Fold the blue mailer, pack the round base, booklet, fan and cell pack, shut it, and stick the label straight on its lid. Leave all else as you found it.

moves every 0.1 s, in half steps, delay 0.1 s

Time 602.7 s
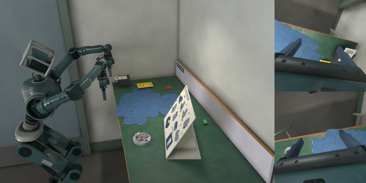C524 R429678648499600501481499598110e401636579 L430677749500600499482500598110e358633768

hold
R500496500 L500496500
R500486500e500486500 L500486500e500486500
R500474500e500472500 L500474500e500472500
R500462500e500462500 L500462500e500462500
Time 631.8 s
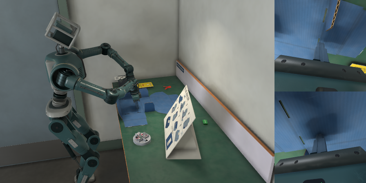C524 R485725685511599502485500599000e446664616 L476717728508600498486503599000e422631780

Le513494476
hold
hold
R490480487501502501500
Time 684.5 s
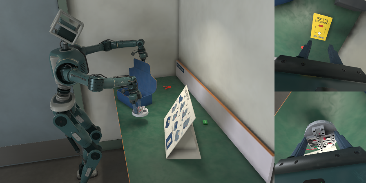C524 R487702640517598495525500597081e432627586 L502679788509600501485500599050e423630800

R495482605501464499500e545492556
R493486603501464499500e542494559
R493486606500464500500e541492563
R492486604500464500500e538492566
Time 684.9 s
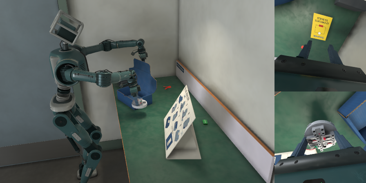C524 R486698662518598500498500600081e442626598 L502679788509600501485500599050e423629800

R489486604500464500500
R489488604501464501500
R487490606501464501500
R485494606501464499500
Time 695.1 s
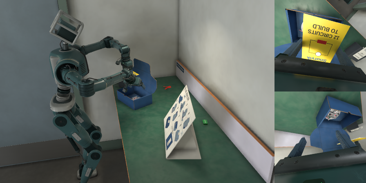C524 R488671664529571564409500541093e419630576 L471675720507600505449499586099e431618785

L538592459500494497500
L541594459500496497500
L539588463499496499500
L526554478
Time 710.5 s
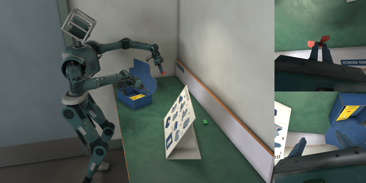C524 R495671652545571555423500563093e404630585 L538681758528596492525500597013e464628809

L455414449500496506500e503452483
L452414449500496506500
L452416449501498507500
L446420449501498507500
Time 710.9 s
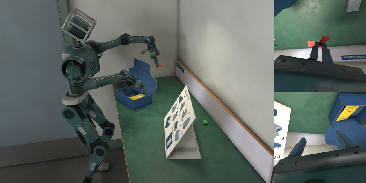C524 R495671652545571555423500563093e404630585 L528662747525597494522501598013e465619806

L439428448501496504500
L429434449501496504500
L424442449501496507500e498460477
L416454450501496507500e496462479
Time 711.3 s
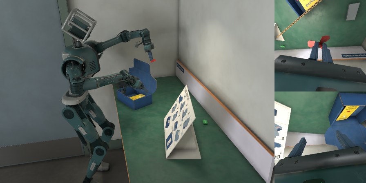C524 R495671652545571555423500563093e404630585 L515646736521598495520500598013e465611801

L411464452501496507500e498470480
L403484459500496508500e498480486
L400502465500496508500
L402526478501496507500
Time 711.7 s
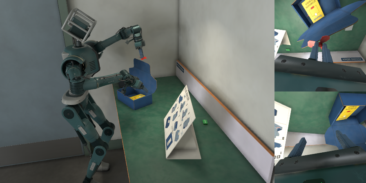C524 R495671652545571555423500563093e404630585 L496638727517599497517500599013e464604797

L404546486501496507500
L415566501501498507500
L426578512500498506500
L437588521500498506500e499532531
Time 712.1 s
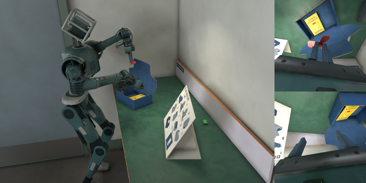C524 R495671652545571555423500563093e404630585 L476647724513599499514500599013e465606798

L447592528
L459596536500498503500
L469598540500498503500
L473596542
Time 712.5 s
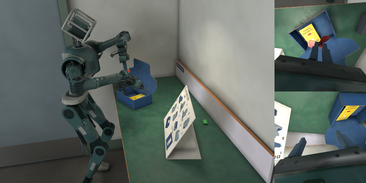C524 R495671652545571555423500563093e404630585 L464666730510599499513500599013e464614805

L475590540500500503500
L484556526
hold
L500500500
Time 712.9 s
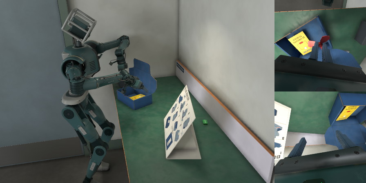C524 R495671652545571555423500563093e404630585 L459684737508600499512500599013e462624813

hold
hold
B499497498
B498492495
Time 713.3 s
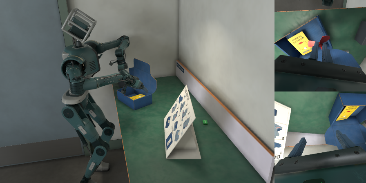C524 R495671652545571554423500563093e404630585 L459684737508600499512500599013e462624813

B497487491
B495482488
L499500499 B494478484
B493473481
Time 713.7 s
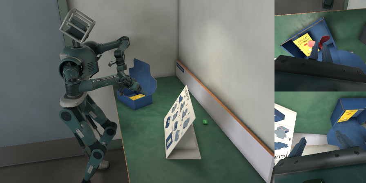C524 R490671643546571553424500566093e399630580 L457684729508600498515500599013e462624806

B492470479
B491467477
B491465475
B490464474
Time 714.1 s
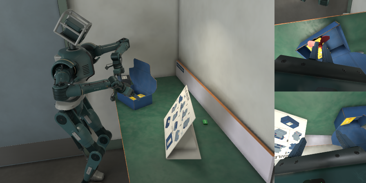C524 R480671623550571550429500570093e386630567 L452684711508600498522500598013e463624788

B490463474
B490463474
B491464475
B491467477
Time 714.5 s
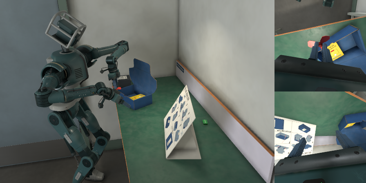C524 R466671600554571546435500576093e367630551 L445684690508600497529500596013e462624766

B492470479
B493473481
B494476483
B495480486
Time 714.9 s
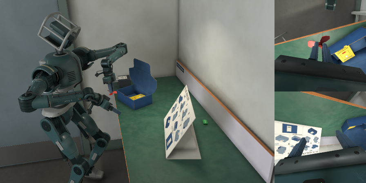C524 R453671582556571543439500580093e351630539 L438684674508600497535500594013e459624748

B496485490
B497491493
hold
hold
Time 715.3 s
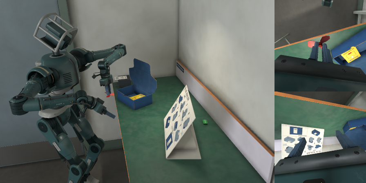C524 R447671575558571541442500581093e343630534 L435684666508600497538500593013e458624738

hold
hold
hold
L529510528499502496500
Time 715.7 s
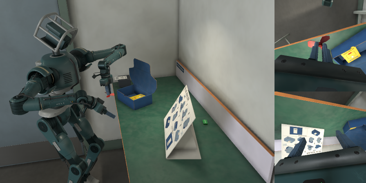C524 R447671575558571541442500581093e343630534 L435684667508600497538500593013e458624739

L559520557496502493500
L573526571495502491500
L575526570496504490500
L575526567497504489500
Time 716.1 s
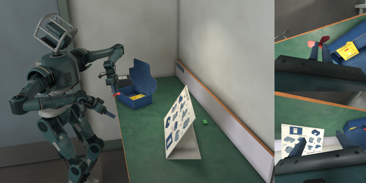C524 R447671575558571541442500581093e343630534 L447688678513599493539501592013e452627753

L573526568497504489500
L570524568496504490500
L572524570496504490500
L573524568496502490500
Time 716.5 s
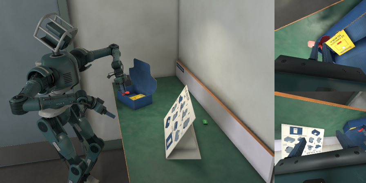C524 R447671575558571541442500581093e343630534 L463693692520598490542501591013e441630769

L570526565497502491500
L570528565497504491500
L566534561496504490500
L543552539e490502510
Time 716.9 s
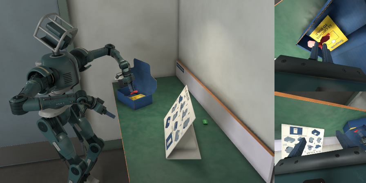C524 R447671575558571541442500581093e343630534 L478699706526596487545500590013e431632778

L519570517500500497500
L507558502
L500538500
L499518501
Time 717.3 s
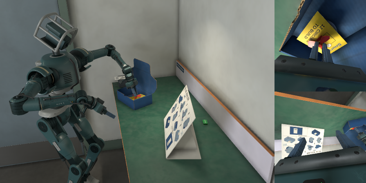C524 R447671575557571541442500581093e343630534 L483711710528595486545500589013e431634778

hold
hold
L500500500500500500512
hold
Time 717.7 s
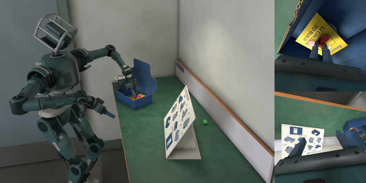C524 R447671575558571541442500581093e343630534 L482713710528595486545500589013e432634778

hold
hold
L499496499
L499472499
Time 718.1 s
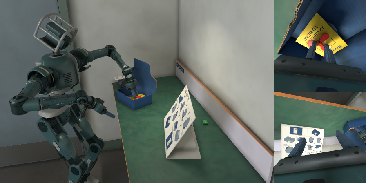C524 R447671575558571541442500581093e343630534 L482713710528595486545500589025e432634778

L499444499
L497430497
L495428491
L498424474500498500500
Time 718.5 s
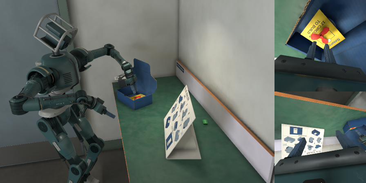C524 R447671575558571541442500581093e343630534 L482701710528595486545500589025e430633780

L503418453500496500500
L504414444499496499500
L504412441499496499500e539474466
L504414444499496499500e541466459
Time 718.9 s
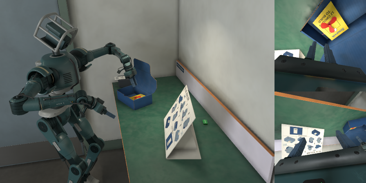C524 R447671575557571541442500581093e343630534 L482683700529595486543500590025e434630776

L506412442499496499500
L506414445500494497500
L504414444
L504414444499496499500
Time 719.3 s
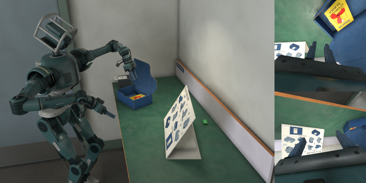C524 R447671575557571541442500581093e343630534 L483665688531594487539500592025e442622767

L504418446499496499500
L502448468
hold
L501500501
